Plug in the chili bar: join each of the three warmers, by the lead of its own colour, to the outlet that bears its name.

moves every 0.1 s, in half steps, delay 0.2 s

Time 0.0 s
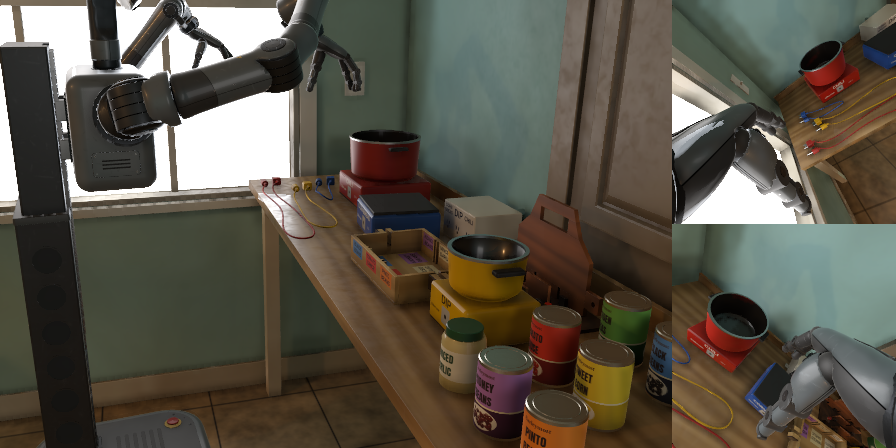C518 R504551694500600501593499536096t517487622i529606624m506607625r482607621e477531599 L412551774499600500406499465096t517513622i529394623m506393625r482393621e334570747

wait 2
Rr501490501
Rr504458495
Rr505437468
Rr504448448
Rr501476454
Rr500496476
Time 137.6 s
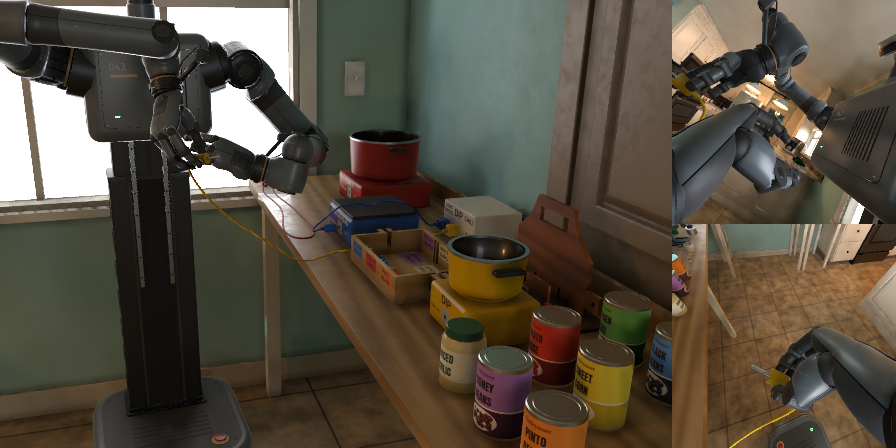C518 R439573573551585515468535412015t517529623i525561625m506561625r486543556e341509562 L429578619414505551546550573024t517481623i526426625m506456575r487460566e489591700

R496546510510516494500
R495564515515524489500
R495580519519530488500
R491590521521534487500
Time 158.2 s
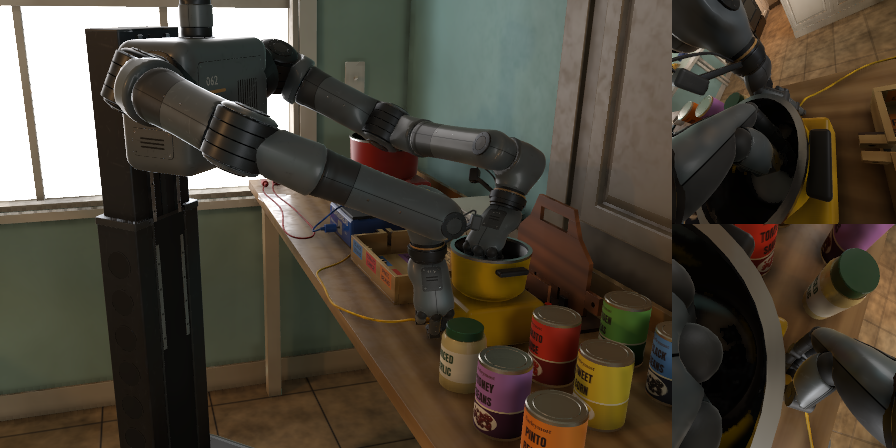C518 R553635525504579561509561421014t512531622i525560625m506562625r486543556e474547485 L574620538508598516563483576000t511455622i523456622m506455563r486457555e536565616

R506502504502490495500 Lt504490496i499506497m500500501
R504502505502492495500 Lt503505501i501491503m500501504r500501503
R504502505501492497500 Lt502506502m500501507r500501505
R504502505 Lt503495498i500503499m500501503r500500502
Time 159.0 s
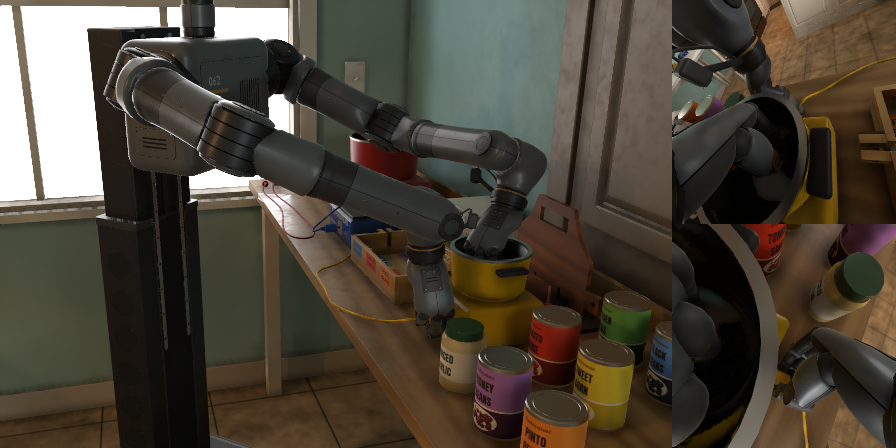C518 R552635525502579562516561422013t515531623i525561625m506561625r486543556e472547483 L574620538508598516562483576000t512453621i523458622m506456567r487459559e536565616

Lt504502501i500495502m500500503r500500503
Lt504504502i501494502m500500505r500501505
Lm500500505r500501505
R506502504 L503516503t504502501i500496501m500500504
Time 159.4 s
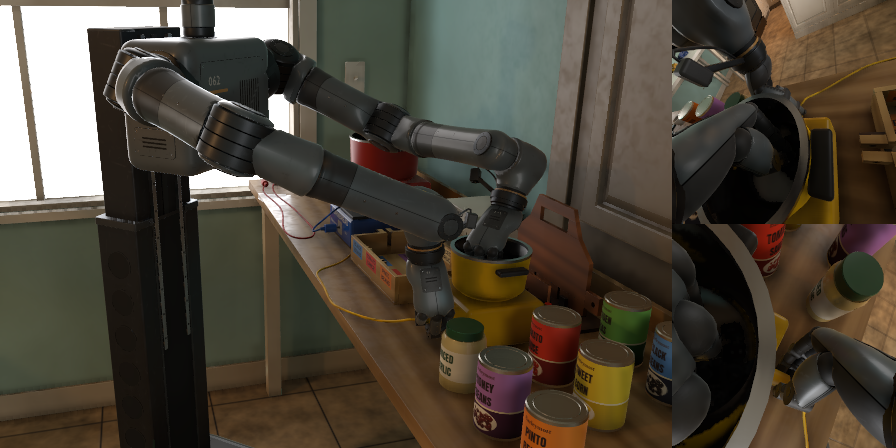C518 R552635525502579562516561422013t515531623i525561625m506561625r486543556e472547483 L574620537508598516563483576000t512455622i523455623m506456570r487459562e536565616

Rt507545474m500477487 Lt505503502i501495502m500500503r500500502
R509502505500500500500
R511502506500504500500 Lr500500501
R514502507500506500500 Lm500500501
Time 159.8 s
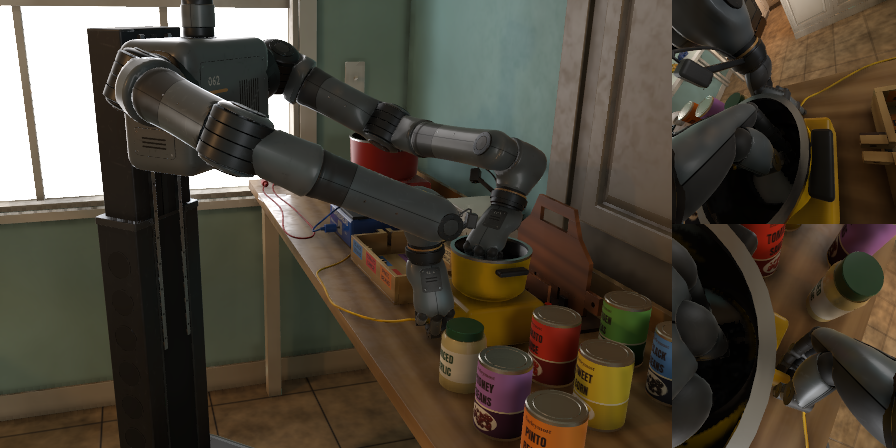C518 R552635525502579562514561422014t514531623i525561625m506561625r486543556e472547483 L574620537508598516563483576000t512455622i523455623m506456574r487459566e536565616

R519502509500506500500
R522502510500504500500 L504516505
R524502511502504499500t510545474m500476486 Lt505502501
R524502511
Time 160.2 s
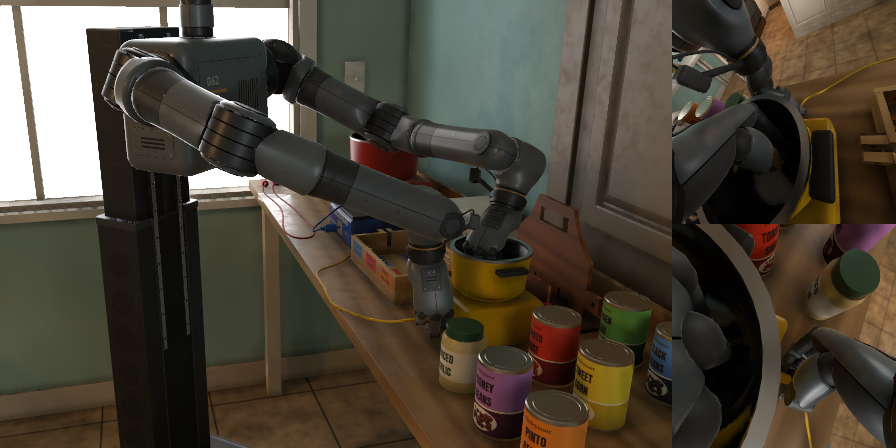C518 R553635525504579561510561421014t513531623i525561625m506562625r486543556e474547484 L574620537508598516563483576000t512456623i523455623m506456575r487460566e536565616

R522500512501502497500
R522500512500502500500 Lr500500501
R524500511500496500500
R526500511501490497500
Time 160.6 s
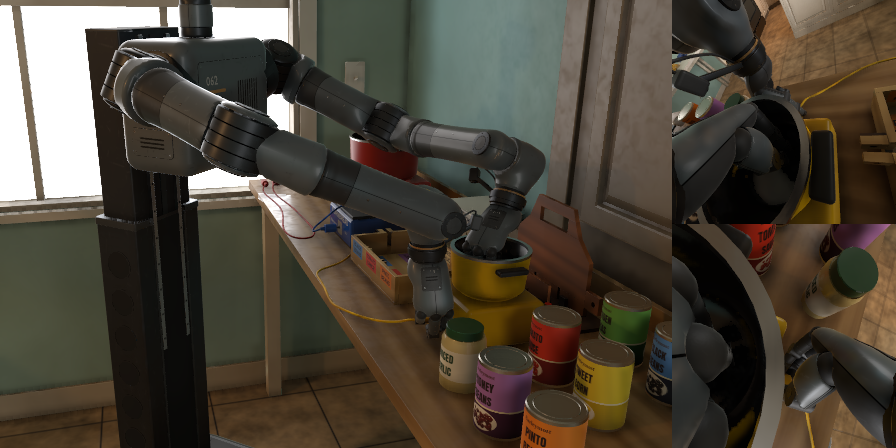C518 R553635526504579561506561421014t512531622i525560625m506562625r486543556e474547485 L574620537508598516563483576000t512456623i523455623m506456575r487460566e536565616

R525500509502490495500
R521502509503492492500
R519504509502498490500
R517504510502504490500
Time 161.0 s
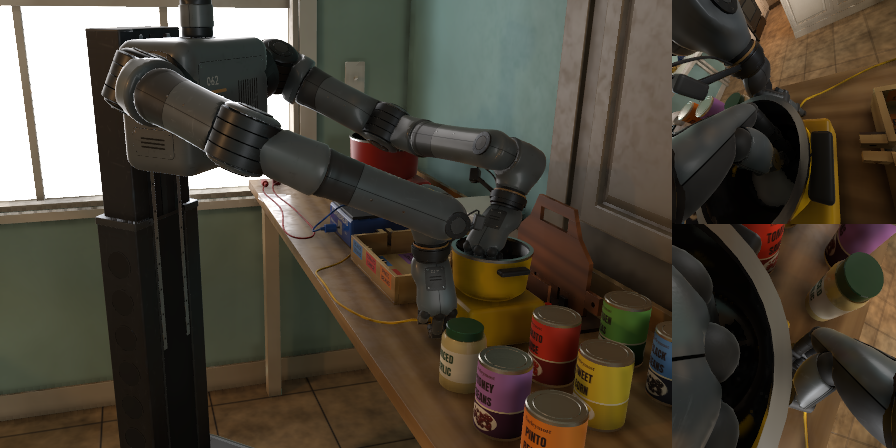C518 R554635526501579561511561421014t512531622i525561625m506562625r486543556e475548485 L574620538508598516563483576000t512456623i523455623m506456575r487460567e536565616

R515504511503508492500 L501516502
R515504511502510495500
R516502513500510500500
R516502513499506503500 L503516503
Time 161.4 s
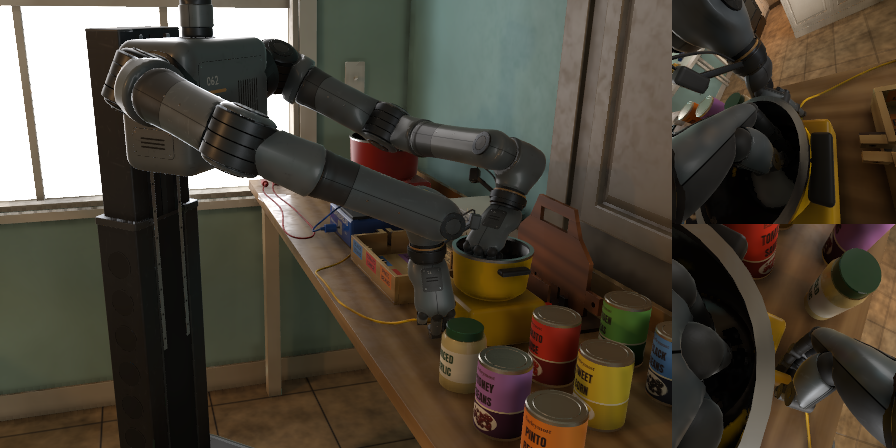C518 R554635526508578561508561421013t512531622i525560625m506562624r486543556e473547484 L574620537508598516563483576000t512457623i523455623m506456575r487460567e536565617

R518502512501498502500
R517500510502492499500
R517500510
R517502510501496497500
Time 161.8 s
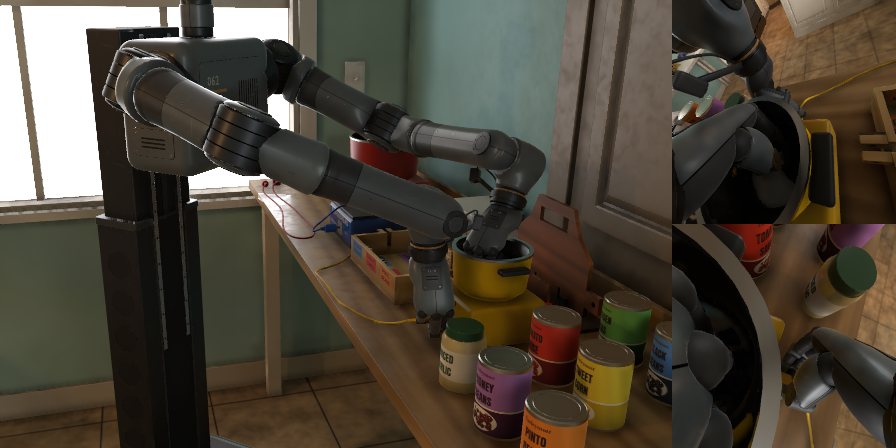C518 R554635526505579561506561421013t512532622i525561625m506562624r486543556e475547485 L574620537508598516563483576000t512457623i523454623m506456575r487460567e536565616

hold
hold
R520502511
R522502510
R522502512502496495500
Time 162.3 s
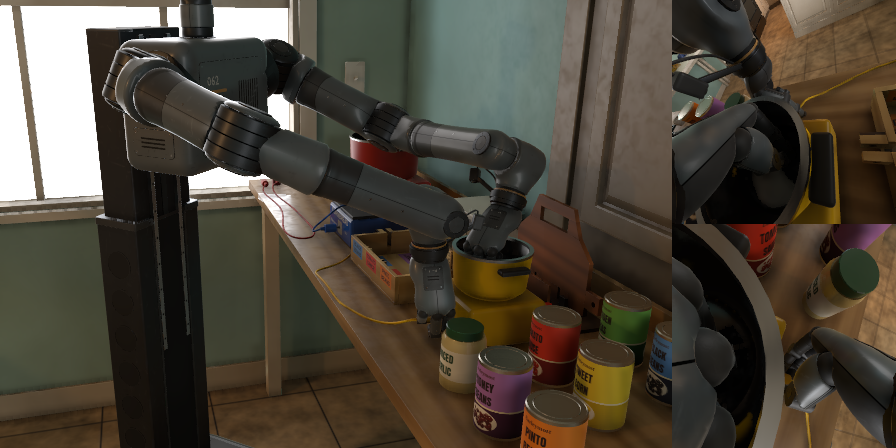C518 R554635526505579561507560421013t512531622i525560625m506562624r486543556e475547485 L574620537508598516563483576000t512457623i523454623m506456575r487460567e536565616

R524502511
R524500511501500497500
R522500512500502500500
R525498513502496499500 L504516505
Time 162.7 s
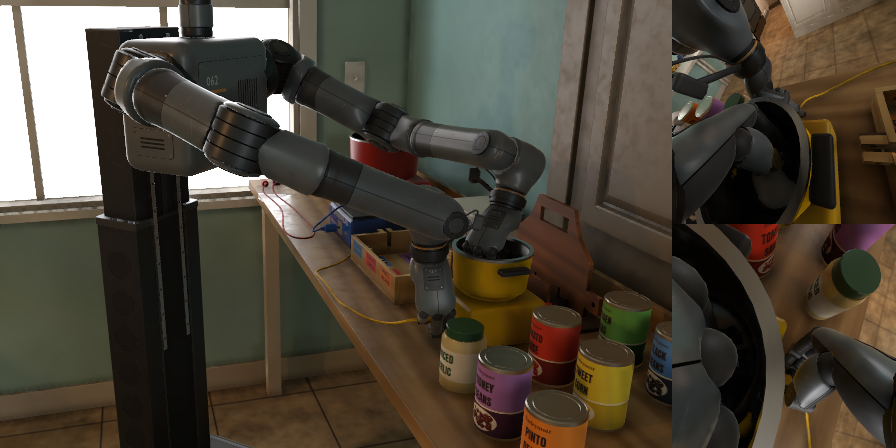C518 R554635526504579561506560421013t512531622i525560625m506563625r486543556e475547486 L574620537508598516563482576000t511458623i523454623m506456575r487460567e536565616

R526500511501490497500
R526500511502488495500
R524502510503490492500
R519504509504496490500
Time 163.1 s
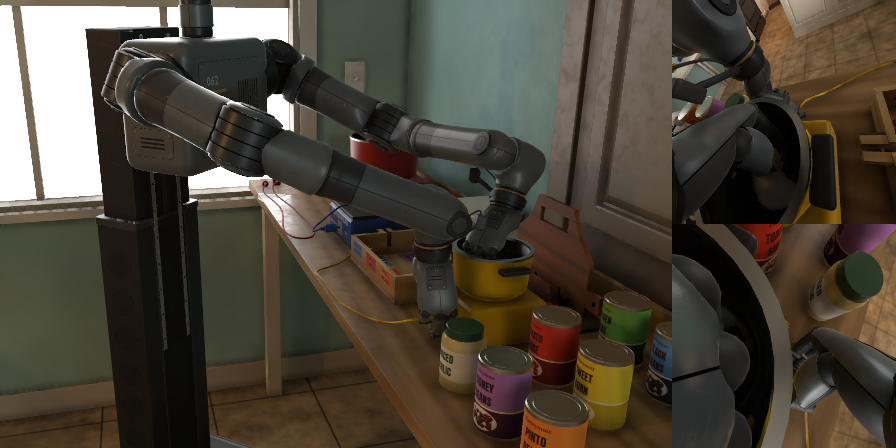C518 R555635526501579561510561421014t512531622i525560625m506562625r486543556e476548487 L574620538508598516563483576000t512458623i523454623m506456575r487460567e536565617

R517504510502502490500
R515504511501508493500e503496501 L503516501
R515504511500512496500e506496504
R516502513502510499500e507496506
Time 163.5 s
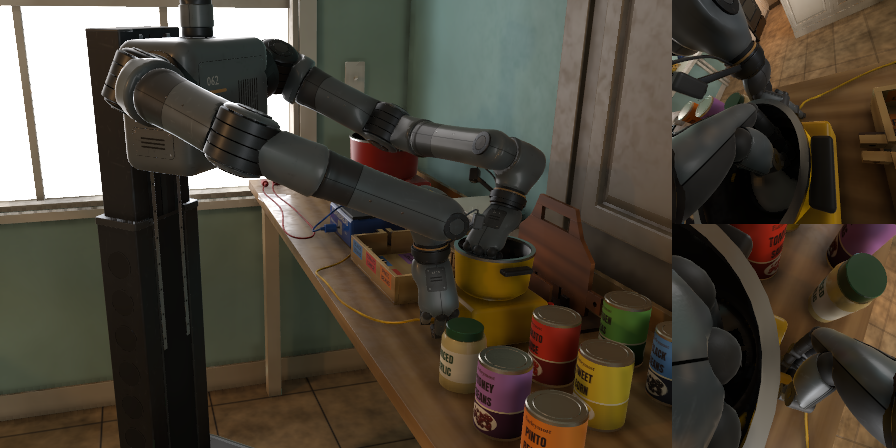C518 R555635526506579561510561421014t512531622i525560625m506562624r486543556e475547485 L574620538508598516563483576000t512458623i523454623m506456575r487460567e536565616

R516502513501506502500
R518502512501498502500
R518500512502492499500
hold
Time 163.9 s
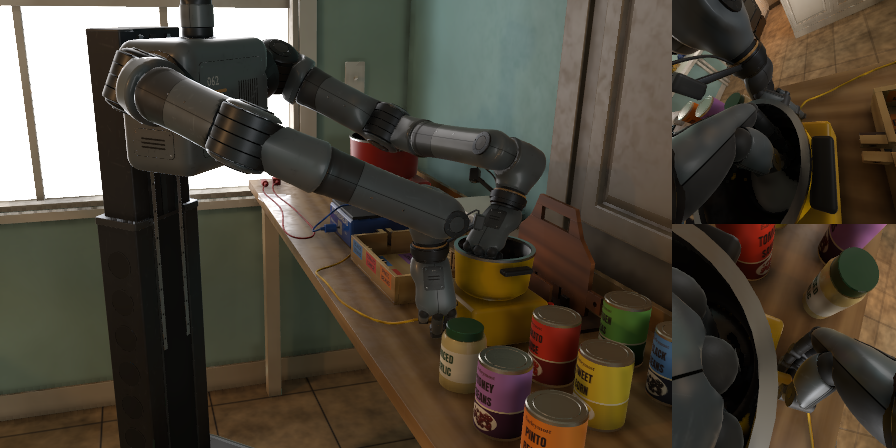C518 R555635526507579561505560420013t511531622i525560625m506562624r486543556e476546486 L574620537508598516563483576000t512459623i523454623m506456575r487460567e536565616

R517500510501496497500
R515502509503494497500
R509502507502492495500
R502502506501490493500
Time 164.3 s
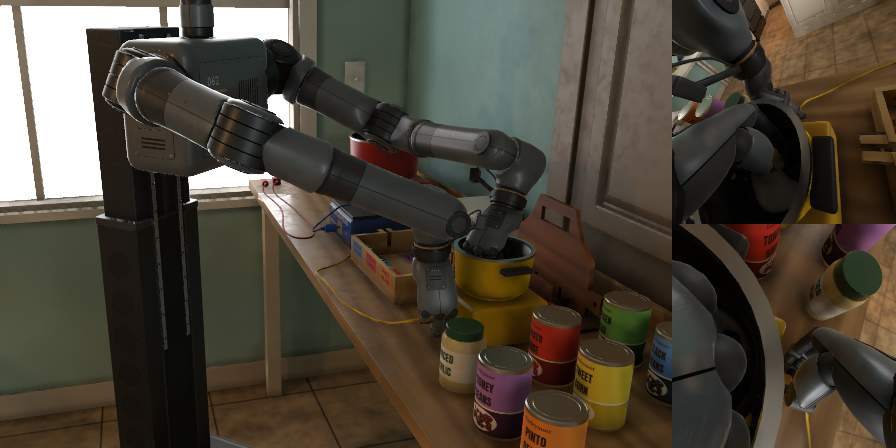C518 R555635526504579561508561421013t512531622i525560625m506562624r486543556e476547486 L574620537508598516563483576000t512459623i523454623m506456575r487460567e536565616

R497502503502488495500
R496502502503488497500
R496502502
R496502502
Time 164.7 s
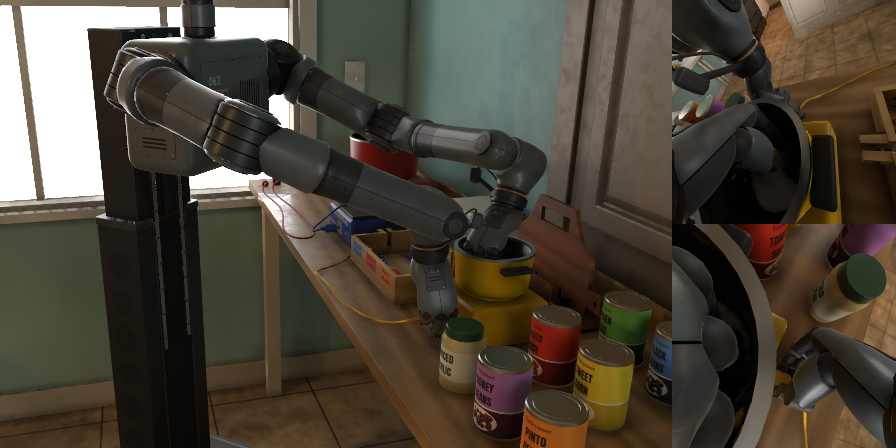C518 R554635526503578562515561422013t515531623i525561625m506561624r486543556e474546484 L574620538508598516563483576000t512458623i523454624m506456575r487460567e536565617

R496502502500496500500 L502518504
hold
L501518502
Rt507547471i498471485m500475486
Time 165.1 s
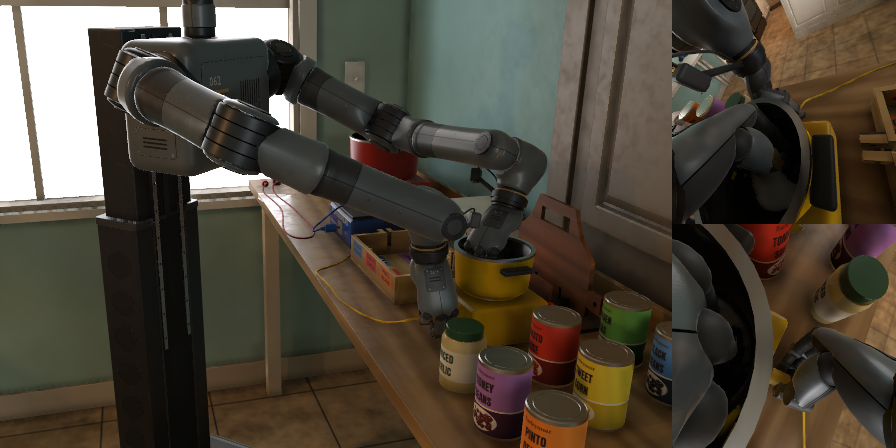C518 R554634526502579562516561422013t515531623i525562625m506561624r486543556e474546484 L574620538507598516563483576000t512458623i523454624m506456575r487460567e536565616

R499502503501500502500t508549469i497469485m500474485
R501502502501502502500
R503502503499502503500 L502516504
R507502506500504504500
R511500506500506504500
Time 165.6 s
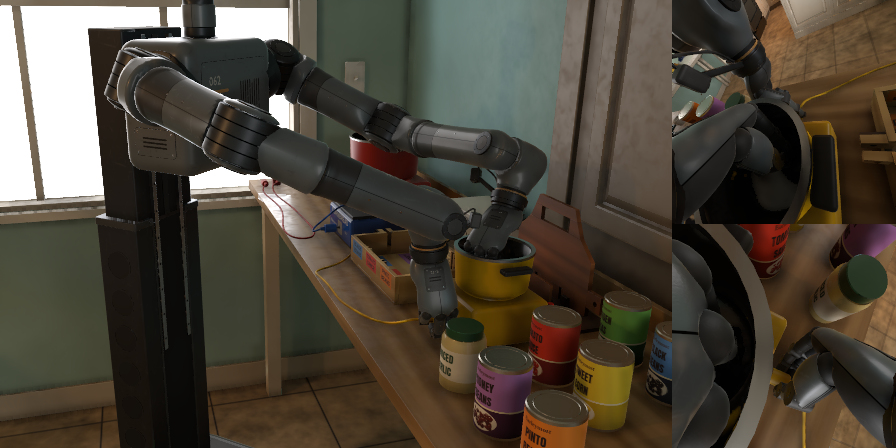C518 R554634526502579562514561422013t514532622i525561625m506562624r486543556e474546484 L574620537508598516563483576000t512458623i523454623m506456575r487460567e536565616

R513500505500506504500
R514500507499504503500
R514500507 L502516504
R514500507
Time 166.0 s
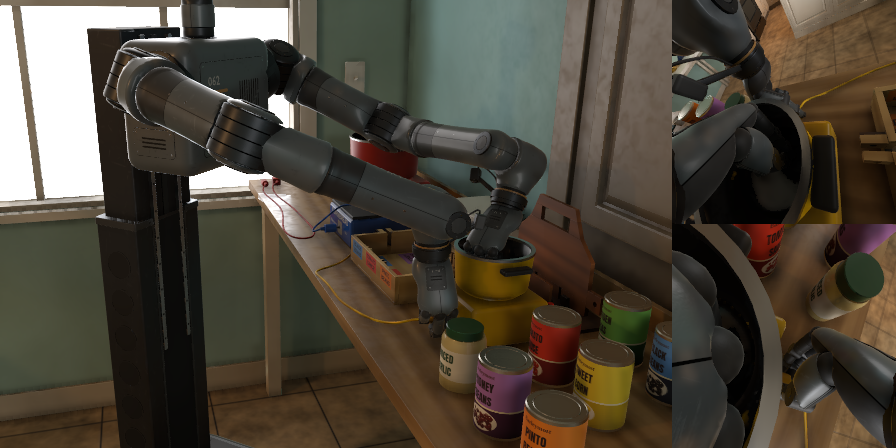C518 R554635526502579561507561421013t512532622i525561625m506562625r486543556e476547486 L574620537508598516563483576000t512459624i523454623m506456575r487460567e536565616

hold
hold
R516500508504500498500
R516502508504500500500
R519504509509500501500
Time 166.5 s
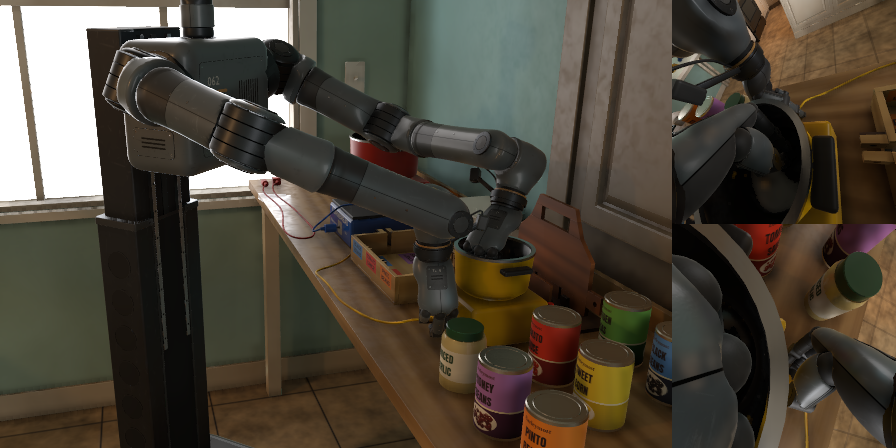C518 R554635526502579561506561421013t511532622i525560625m506562625r486543556e476547487 L574620537508598516563483576000t512459624i523454623m506456575r487460567e536565616

R521506509513500501500
R523506508518500501500t514549469m500472484
R523506508520500502500
R523506508522502501500
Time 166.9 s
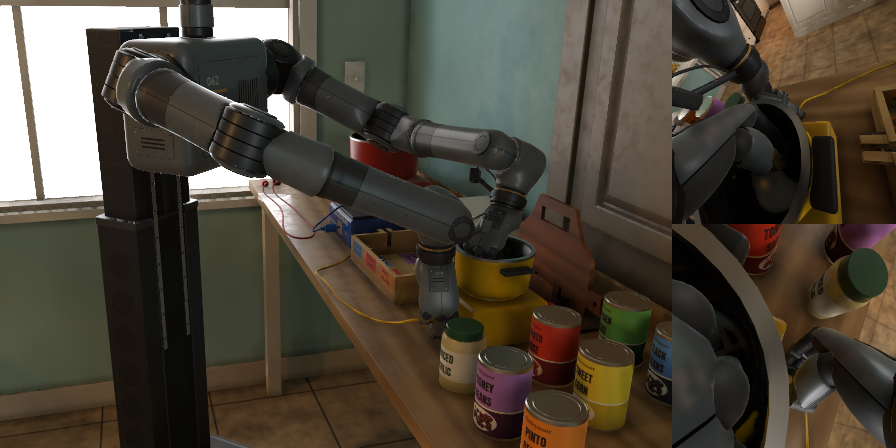C518 R555635526500574567503567426013t510532622i525560625m506562625r486543556e476550487 L574620537508598516563483576000t512459624i523454623m506456575r487460567e536565616

R522506510522502500500
R522506510519500499500
R522504510514500498500
R522504512
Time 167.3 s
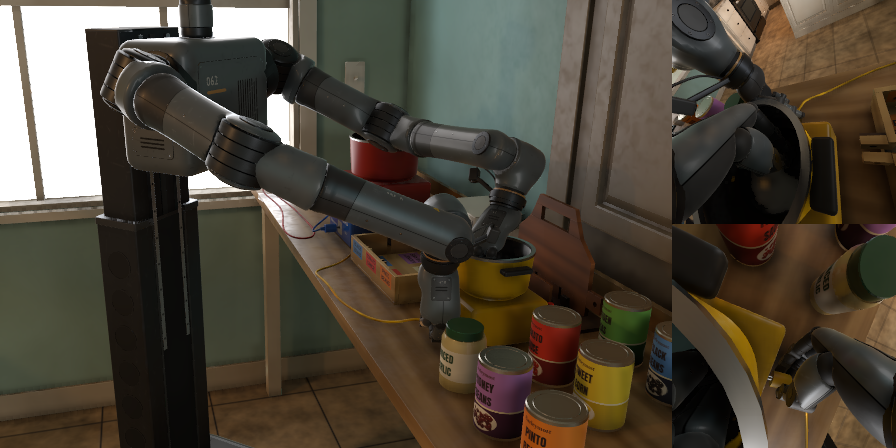C518 R555635525499566575500575434013t510531622i525559625m506562625r486543556e474554487 L574620537508598516563483576000t512459624i523454623m506456575r487460567e536565616

hold
hold
R522502512503500501500
R524500511502500504500
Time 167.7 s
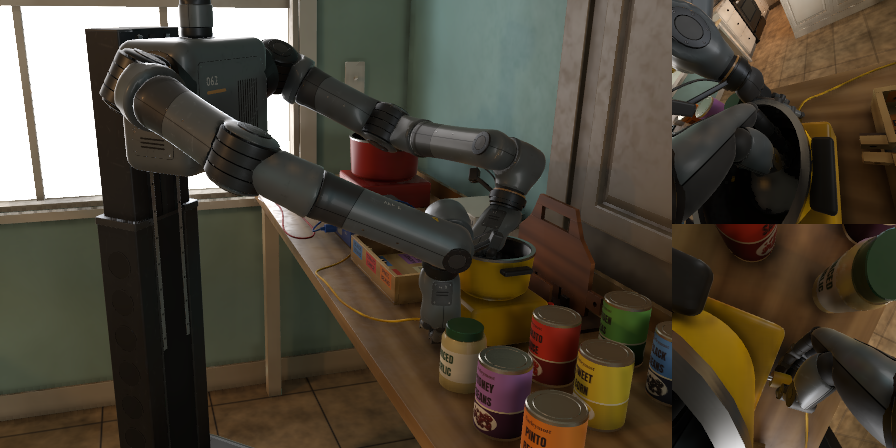C518 R555635525499563578499578437013t510531622i525559625m506562625r486543556e474555488 L574620537508598516563483576000t512459624i523454623m506456575r487460567e536565616

R525500513500500504500
R525500513500500504500
R522500510501500497500 L503516503
R519502509504498490500
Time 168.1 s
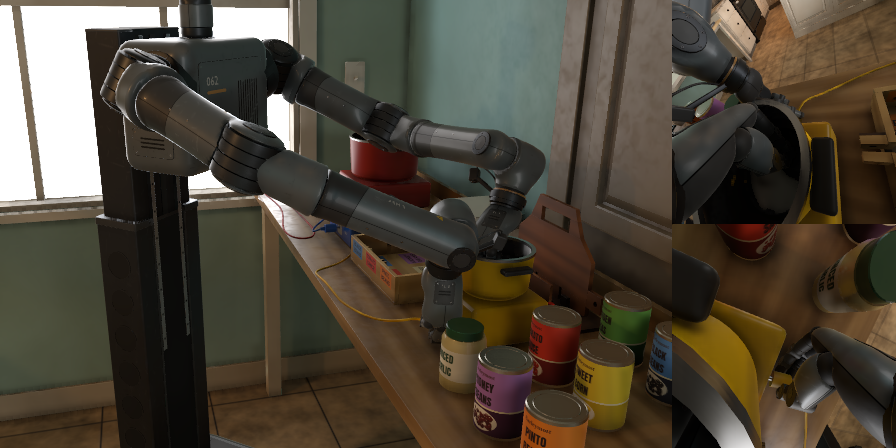C518 R555635526495563577495577436013t510532622i525559625m506562625r486543556e477555491 L574620538508598516563483576000t512459624i523454623m506456575r487460567e536565616

R520502511503502492500
R520502511502508499500
R522500512500508504500
R522498512500502506500
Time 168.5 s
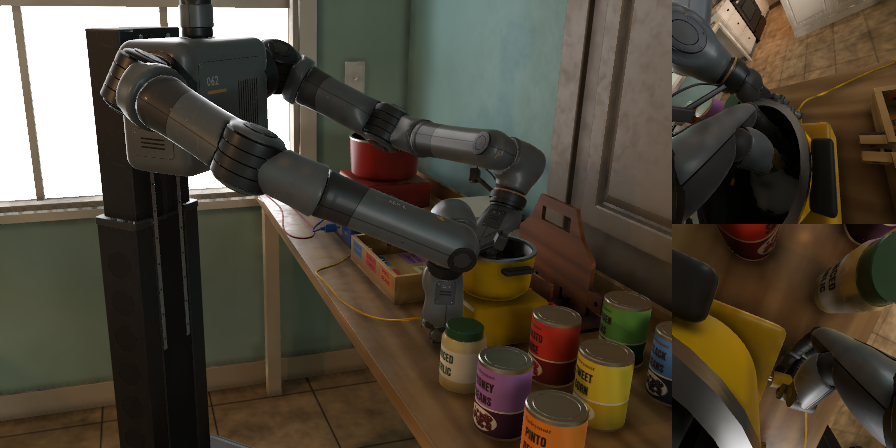C518 R555635526498563578494577437013t510531622i525559625m506562625r486543556e476555490 L574620538508598516563482576000t512459624i523454623m506456575r487460567e536565617

R524498511500494504500
R524498511501490502500
R524498510502490495500
R521500509504492490500
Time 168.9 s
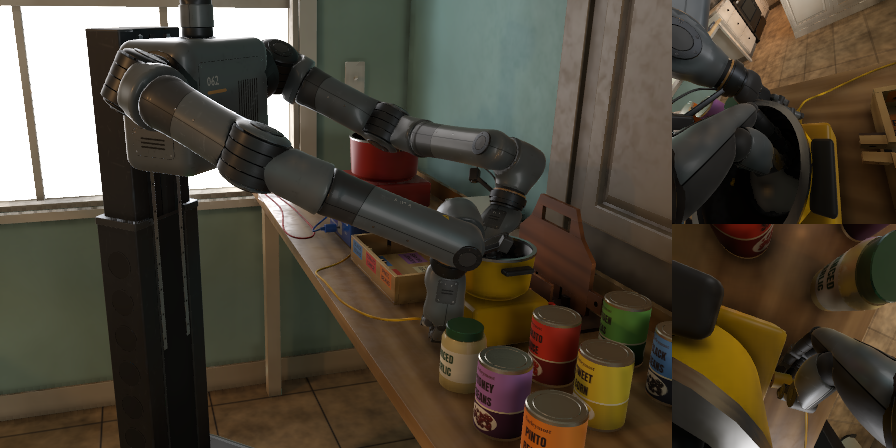C518 R555635526493564577490576436012t509532622i525559625m506563625r486543556e479555493 L574620538508598516563483576000t512459624i523454623m506456575r487460567e536565617

R519500509502498490500
R515500511501506493500
hold
R517500510
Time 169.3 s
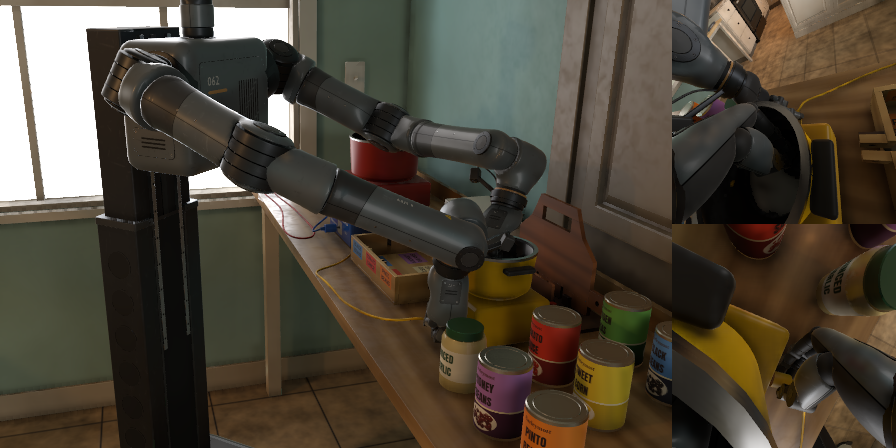C518 R556635526493563577494577436013t509532622i525559625m506563625r486543556e478555492 L574620538508598516562483576000t512460624i523454623m506456575r487460567e536565617

hold
hold
R517498510502500495500 L498518501
L497518499
R518496512502500495500 L495518498
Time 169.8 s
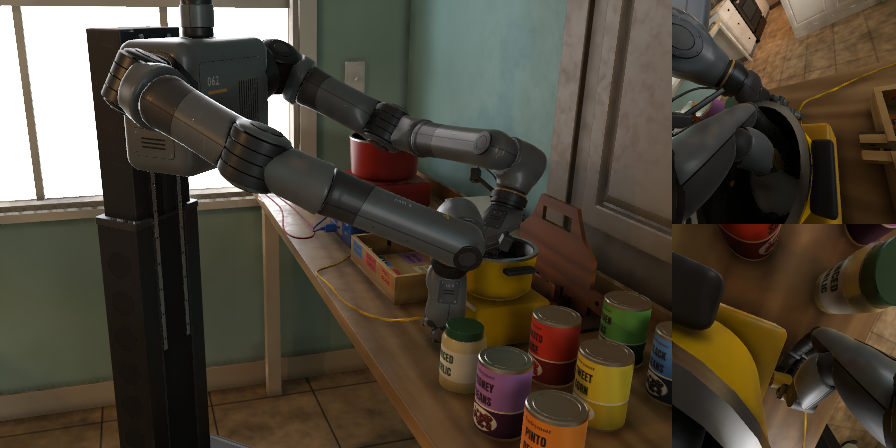C518 R556635526495563577493577436013t509532622i525559625m506563625r486543556e478555491 L574620538508598516562483576000t512460624i523454623m506456575r487460567e536565617

R518494512 L493518499
R518492512504500494500
R519490514
R520492516
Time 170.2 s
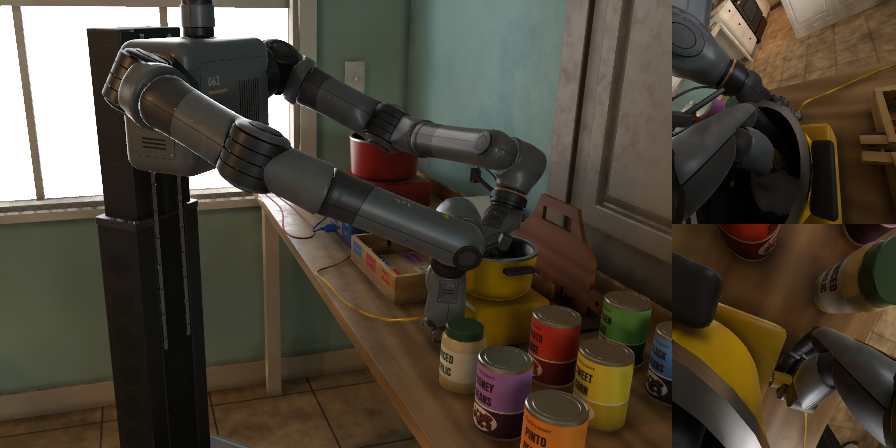C518 R556635526496563577493577437013t509532622i525560625m506563625r486543556e477555491 L574620538507599515562483576000t512460624i523454623m506456575r487460567e536566617

R520494516
R520496516
R519498514
R520498511
R521498509
R521496509
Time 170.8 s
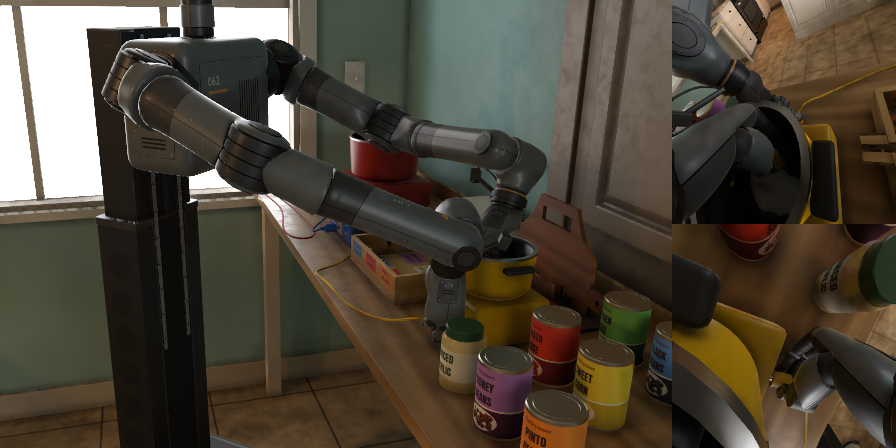C518 R556635526496563578493577437013t510532622i525560625m506563625r486543556e477555491 L574620538507599515562484576000t512461624i523454624m506456575r487460567e536566617

R521494509
R522494510
R521494513
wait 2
R522498512501500493500
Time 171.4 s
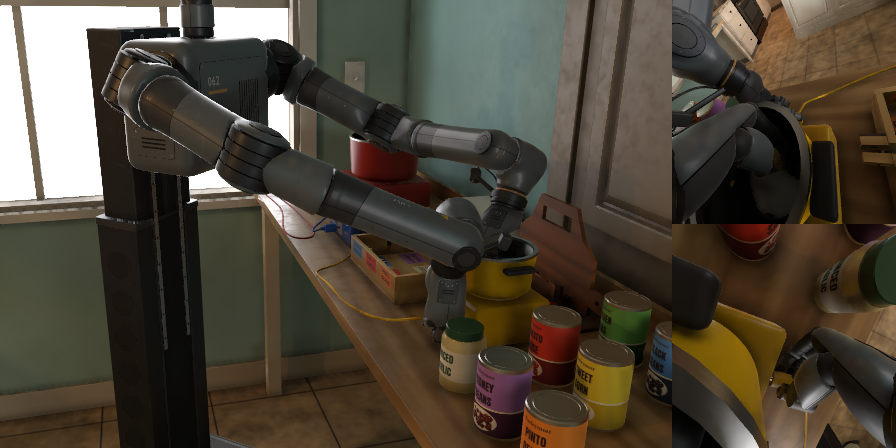C518 R556635526496563578493577437013t509532622i525560625m506563625r486543556e477555491 L574620538507599515562484577000t512460624i523454624m506456575r487460567e536566617

R522500512502500490500
R521498515503506492500
R522498517501512497500
R524496516501508502500
R527492517502502504500
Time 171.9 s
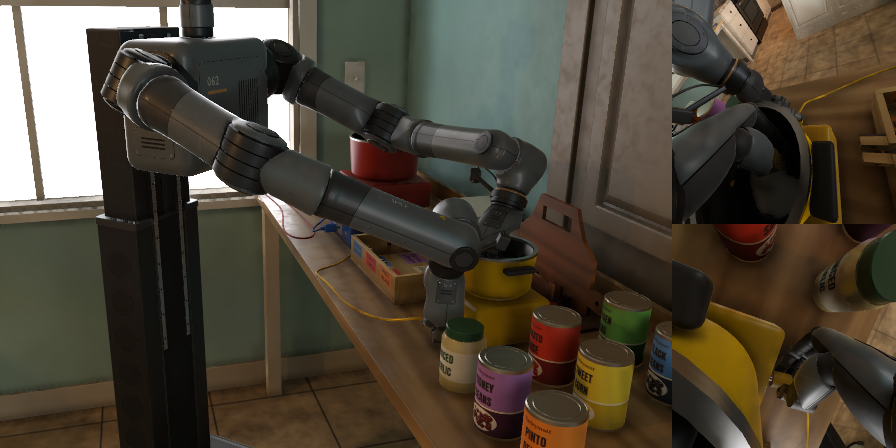C518 R556635526500563577491577437013t509532622i525560625m506563625r486543556e477555490 L574620538507599515562484577000t512460624i523453624m506456575r487460567e536565616

R528492514501494502500
R529492512502488499500
R530494509504488494500
R528496510504490488500
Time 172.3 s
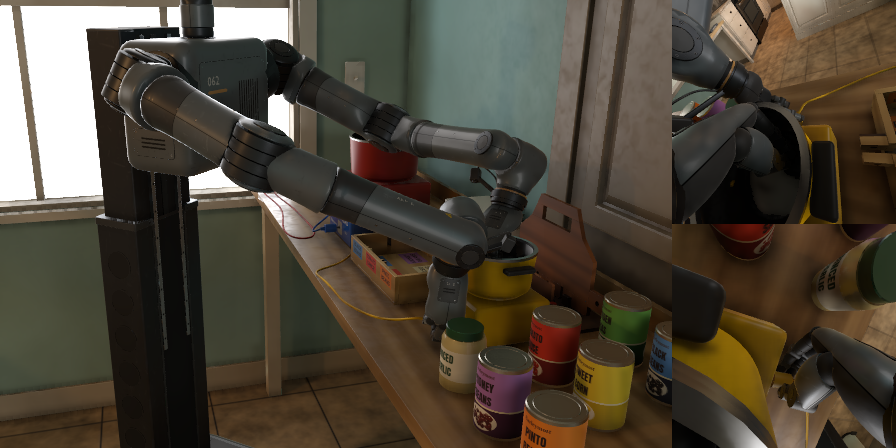C518 R556635526493564577489576436012t508533621i525560625m506564625r486543556e480555494 L574620538507599515562484577000t512460624i523453624m506456575r487460567e536566617

R524498510504498483500
R521500513505506485500
R519500514502512490500
R518498516502512495500
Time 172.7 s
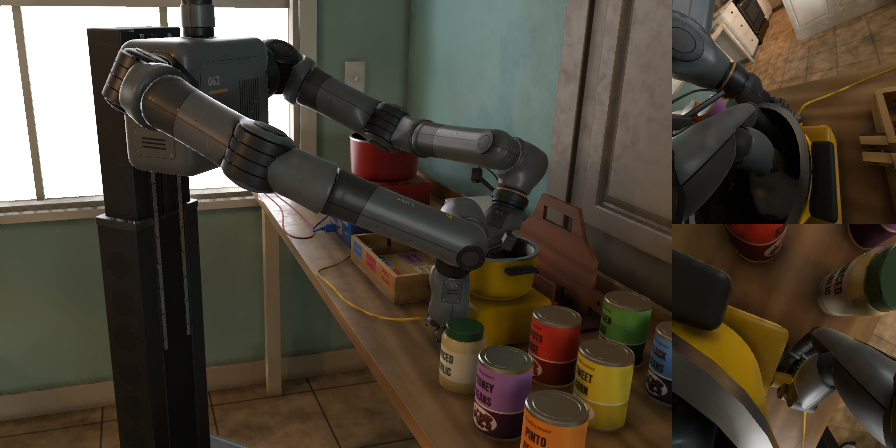C518 R557635526496563577494577437013t509533622i525560625m506563625r486543556e478555492 L574620538506599515562485577000t512461624i523453624m506456575r487460567e536565616

R517496515502504499500
R518496512503494501500
hold
hold
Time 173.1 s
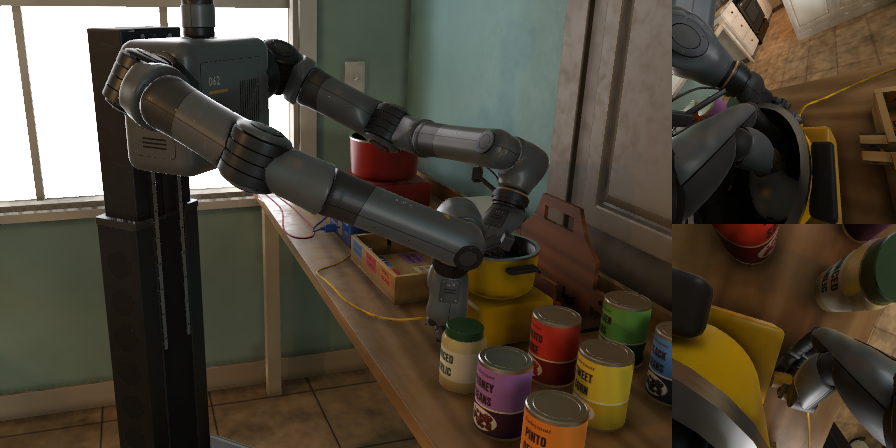C518 R558635527497563577491577437012t509533622i525560625m506563625r486543556e479555492 L575620538506599515562485577000t512461624i523453624m506456575r487460567e536565617

R513494510
R510494509 L485522495
hold
hold
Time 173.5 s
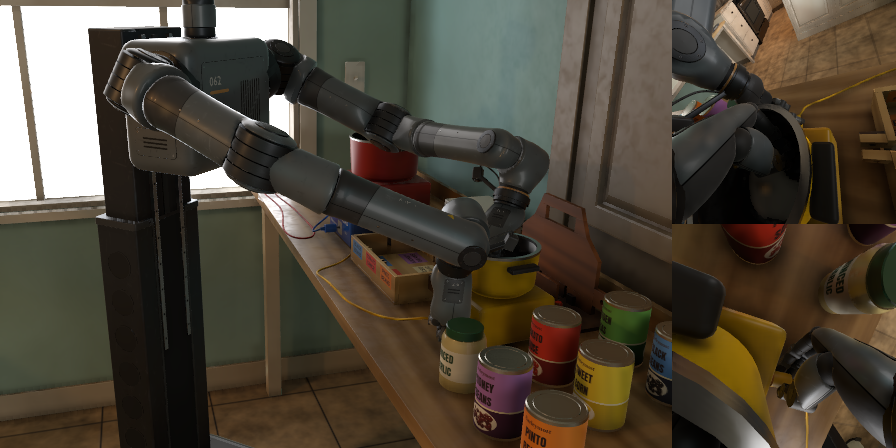C518 R559635527497563578491577437012t509533622i525560625m506563625r486543556e479555493 L575619538506599515562485577000t512463624i524452624m506456575r487460567e536565617

hold
R504496505
R503498503t507528489i499484494m500484493 L486524497
R500500500500498500500t499500500i500499500m500499500
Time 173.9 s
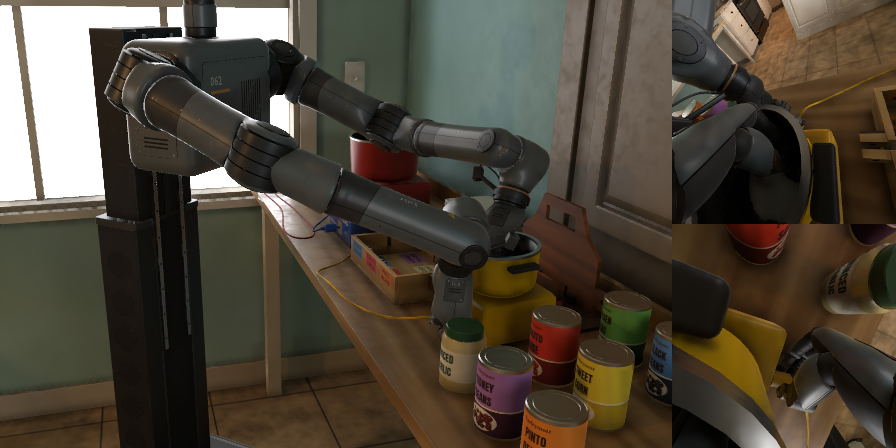C518 R560635528497563578492577437012t510533622i525560625m506563625r486543556e479555493 L575619538507599515562484577000t512464625i524452624m506456575r487460567e536565617

R497500499t500499500i500501500m500501500 L490520498502502499500
Rt500499500i500501500m500501500 L496516500
Rt500499499i500502499m500502499 L501506502
R499500498t500498499i500502499m500503499 L506492504
